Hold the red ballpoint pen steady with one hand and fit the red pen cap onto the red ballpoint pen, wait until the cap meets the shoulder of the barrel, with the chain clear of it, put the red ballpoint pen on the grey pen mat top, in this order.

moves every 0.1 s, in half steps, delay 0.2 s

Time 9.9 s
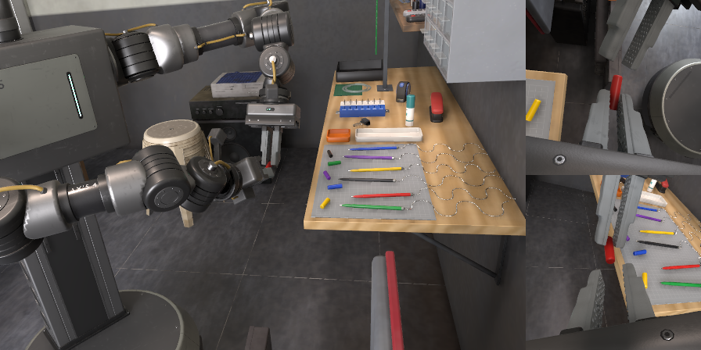C527 R491603464548537580582450473021e397576391 L494602474484586452405500531010e502541569

R506498520
hold
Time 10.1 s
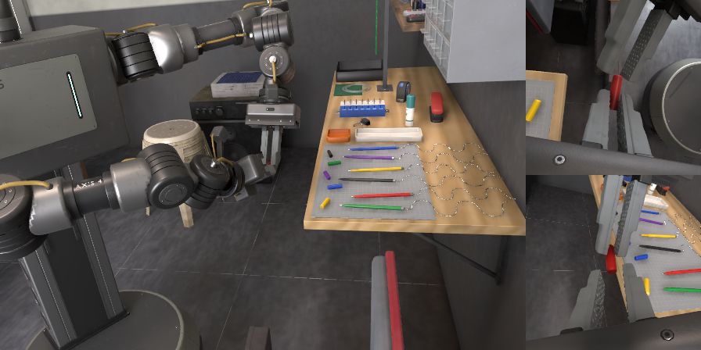C527 R492603468548536580582450473021e398575392 L494602474484586452405500531010e502540569

hold
hold
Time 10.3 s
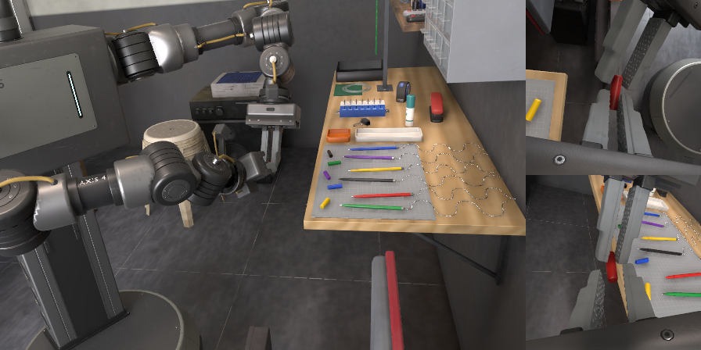C527 R493603470548536580582450473021e399575394 L494602474484586452405500531010e502540569

R500500500500500500479
hold
hold
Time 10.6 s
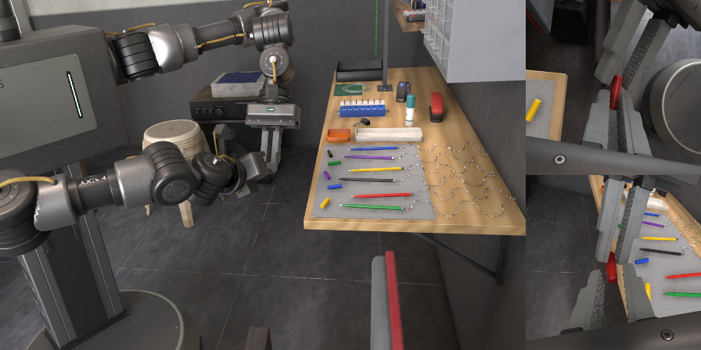C527 R493603470548536580582450473021e399575394 L494602474484586452405500531010e502540569

hold
hold
